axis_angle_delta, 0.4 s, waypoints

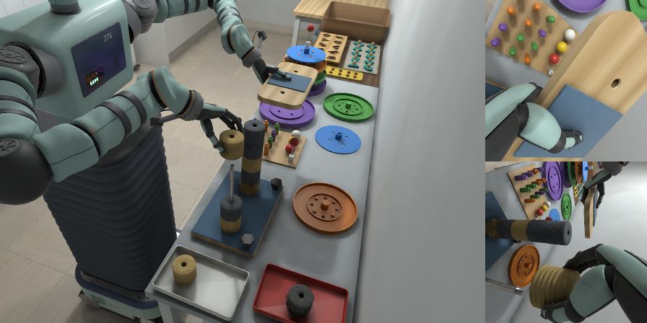R 469 -88 307, 62 -16 -77, 26 97 0, 48, tips 13 9 105, 18 70 105, 3 70 105. L 524 259 295, 99 -16 0, 0 0 100, 15, tips 13 -26 104, 18 -53 105, 4 -53 105. Base. Camera 672 -655 787, -21 71 -67, 95 32 4

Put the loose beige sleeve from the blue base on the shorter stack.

right position: 0.9 -1.5 -0.8; rotation: -0.18 -0.92 -0.34 0.3; gripper: 3.4; thumb: 0.0 1.9 -0.3; index: 0.0 -1.1 -0.1; middle: 0.0 -0.7 -0.1
left position: 0.0 -0.1 0.1; gripper: 0.0; thumb: 0.1 -1.4 -0.4; index: -0.1 1.1 -0.3; middle: 0.0 0.7 -0.3
base: 0.0 0.0 0.0
